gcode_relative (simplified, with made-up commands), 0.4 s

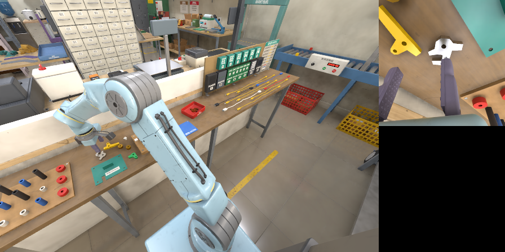R 560 231 47, 1 -1 -100, -91 41 -1, 52. Base. Camera 7 135 541, 60 -44 -67, -59 -81 0

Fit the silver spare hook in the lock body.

G91 G1 X-8.4 Y-8.9 Z-3.3 A-0.1 B0.1 C45.0 S52.3
